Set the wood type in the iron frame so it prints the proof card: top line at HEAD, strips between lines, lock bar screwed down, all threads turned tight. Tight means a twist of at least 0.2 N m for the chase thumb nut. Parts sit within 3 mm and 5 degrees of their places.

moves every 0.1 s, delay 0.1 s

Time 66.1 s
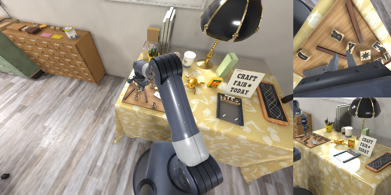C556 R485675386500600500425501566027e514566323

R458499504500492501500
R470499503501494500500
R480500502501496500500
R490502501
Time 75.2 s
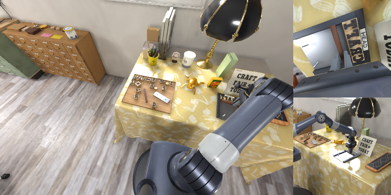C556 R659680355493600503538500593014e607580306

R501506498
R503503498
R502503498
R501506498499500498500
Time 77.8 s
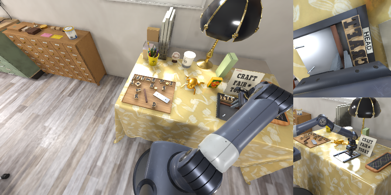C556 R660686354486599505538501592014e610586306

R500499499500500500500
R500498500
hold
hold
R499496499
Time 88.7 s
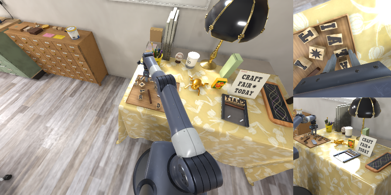C556 R500683421499600502528498596041e521606340

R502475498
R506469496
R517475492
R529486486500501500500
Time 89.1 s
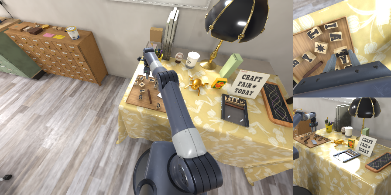C556 R502673420499600503528497596042e522598339

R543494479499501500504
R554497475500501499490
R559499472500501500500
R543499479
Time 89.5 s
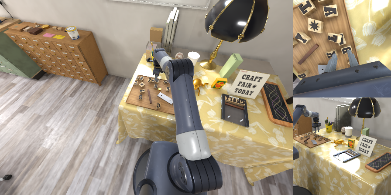C556 R525671410499600503529498596032e534575333

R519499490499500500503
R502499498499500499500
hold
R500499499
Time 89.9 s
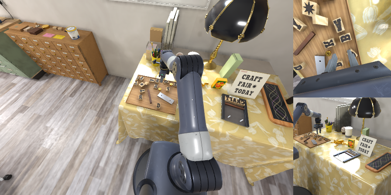C556 R529671408499600502529498596035e536572332

hold
R499499499500500500535
R496498499
R489499498
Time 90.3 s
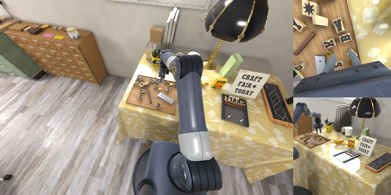C556 R528671408500600502530499596053e536573332

R478499496
R467499494
R459499493499500500500
R458499493
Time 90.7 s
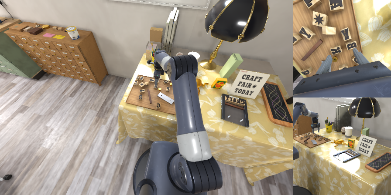C556 R517671406500600501530499596070e531573332

R462499494
R468499495
R476500495
R486500497499500500500
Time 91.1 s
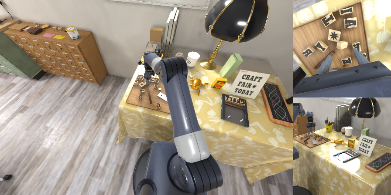C556 R502671404500600501530499596070e523574331

R493499498
R498499499
hold
R500500499
hold
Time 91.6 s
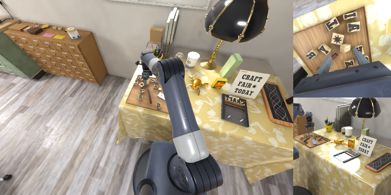C556 R499671404500600500530500596070e520576331

hold
hold
R501499499501502500466
R501499499501506501500
R500499500501514502500
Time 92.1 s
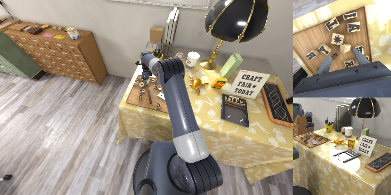C556 R499671404500600500531500595068e520575331

R499500500501524503500
R499500501502535504500
R499500502504544504500
R500501501505547504500
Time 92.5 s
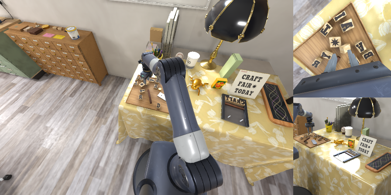C556 R498672404497600503562500578036e521574330

R500501501505548504500
R500501502506550503500
R501501502506550501500
R501501501506549500500
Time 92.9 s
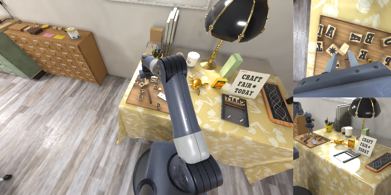C556 R498673405499599515600500507036e519571328

R502500501506547499500
R502500500505539499500
R501500499504531499500
R502500499502519499500
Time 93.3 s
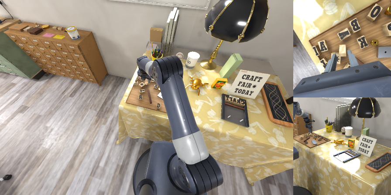C556 R498673406511598519587500451036e516571327

R501499500501509499500
hold
R500499498500501500500
hold
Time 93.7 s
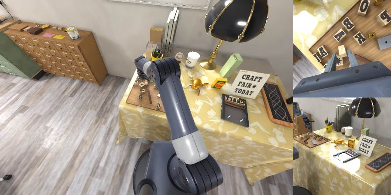C556 R499674406516597519576500435036e515573328

hold
hold
R501503500
R502507501
R503511501
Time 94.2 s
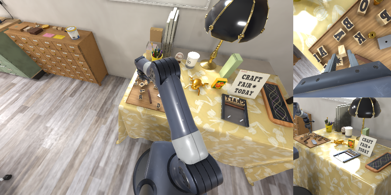C556 R499675406516597518576500435036e515574328

R503514501
R503513502
R503510502
R502506500
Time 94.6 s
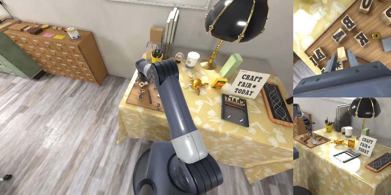C556 R500681407516597518576500435036e515578330

R502503499
R501501499
hold
hold
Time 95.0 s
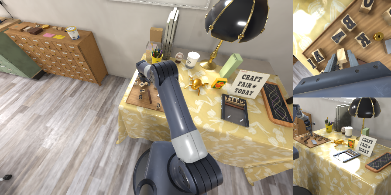C556 R500682408516597518576500435036e515579330

R501499499500500500479
hold
hold
hold
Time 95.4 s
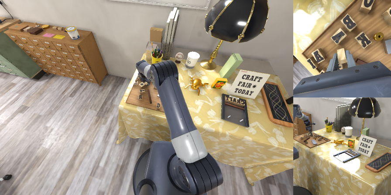C556 R500682408516597518576500435024e515579331

hold
hold
R500497499
R500493499
R501486499
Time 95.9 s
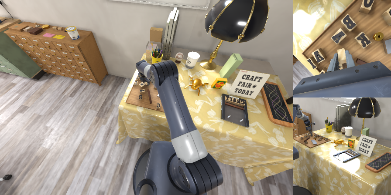C556 R500682408516597518576500435023e515579330

R501480499
R501476499
R503478497499501501500
R511484494498504502500
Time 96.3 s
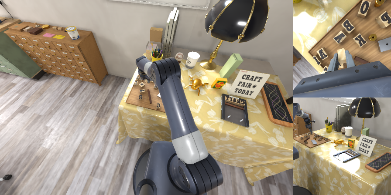C556 R500673407516597518576500435023e516574329

R520491490498507502500
R530496485496512504500
R540498480494515506500
R547499477494517507500
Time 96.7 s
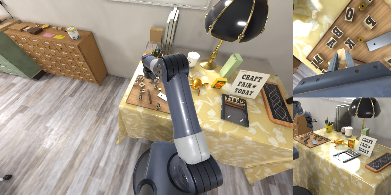C556 R511670403513599511566500425023e521568327

R550499475495519508500
R551499474495520509500
R552499474495520510500
R552499475496519509500
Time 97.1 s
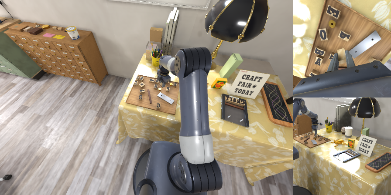C556 R535670390499600500538501407023e539559324

R552499475497519509500
R552499474497520510500
R551499474498519510500
R552499474499519510500
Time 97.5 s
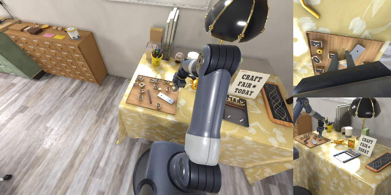C556 R555670381486599498512500401023e551556321

R552499474500519510500
R551500474501519510500
R551500474501520510500
R548499475502518509500
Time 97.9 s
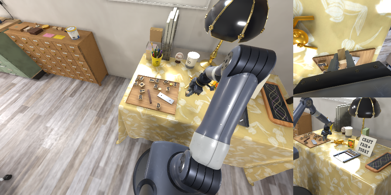C556 R577670370471596505482500402023e568554314

R544500477503516508500
R537504481502514507500
R531510484502512505500
R523516488502509503500
